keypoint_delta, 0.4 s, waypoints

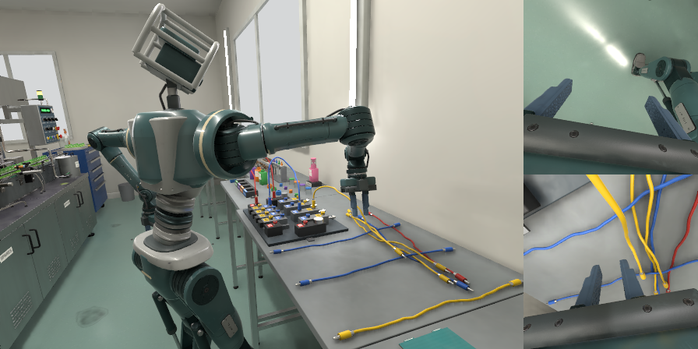R 323 369 931, 2 97 -26, 99 1 12, 28. L -515 541 1188, 1 100 -1, 73 -2 -68, 110. Base. Camera 1332, -1 22 97, 100 6 0

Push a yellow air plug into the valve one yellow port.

R532542470544466424539466446 L501500499499501502498497501 B500500500
